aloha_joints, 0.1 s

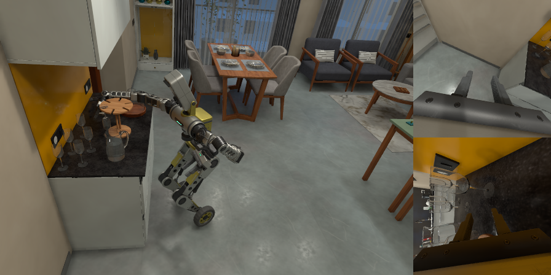R joints 78 71 -72 45 -44 73 -16, 540 -530 102, 62 55 -56, -3 -70 -71, 42. L joints 34 98 8 78 -70 87 -22, 396 551 337, 74 -20 -64, -25 -97 0, 42. Torso joints 276. Base. Camera 937 1363 1211, -51 -65 -57, -81 57 9
[0.588, 1.706, 0.148, 1.353, -1.222, 1.519, -0.377, 0.39, 1.365, 1.239, -1.259, 0.787, -0.774, 1.281, -0.277, 0.38, 0.276, 0.000, 0.000, 0.000]

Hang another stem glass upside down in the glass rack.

[0.586, 1.706, 0.149, 1.353, -1.221, 1.517, -0.377, 0.39, 1.333, 1.218, -1.239, 0.786, -0.774, 1.239, -0.446, 0.38, 0.276, 0.000, 0.000, 0.000]
